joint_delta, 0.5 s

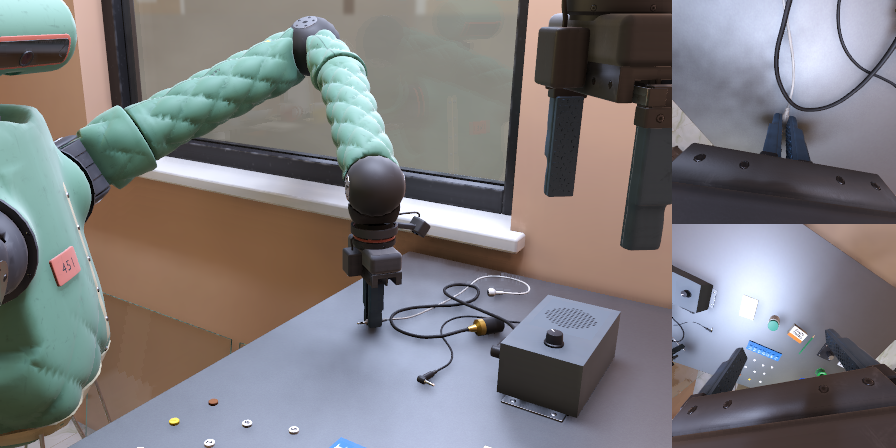R joints -14 127 25 91 125 -95 16, 683 -565 1239, 0 0 -100, 0 -100 0, 110. L joints 118 22 -113 117 108 -69 99, 607 -52 913, 0 0 -100, 22 -98 0, 7. Torso joints 524. Camera 471 -983 1361, 8 95 -30, 100 -8 0

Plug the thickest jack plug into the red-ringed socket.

L511480499495515506626493
